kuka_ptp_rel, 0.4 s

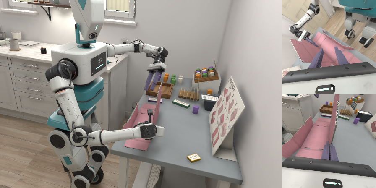R joints 33 24 -16 80 -92 90 -70, 505 -93 904, -2 87 -50, 100 2 -1, 2. L joints 93 56 -87 102 -51 72 -95, 424 114 1046, -14 -66 -74, -71 59 -39, 50. Torso joints 372. Base. Camera 623 -1055 1554, -19 89 -42, 97 24 7

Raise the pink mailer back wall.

R: GRIP(0.0)
L: PTP_REL {A1 -6.14, A2 4.62, A3 3.42, A4 -8.70, A5 16.75, A6 -0.44, A7 3.82}
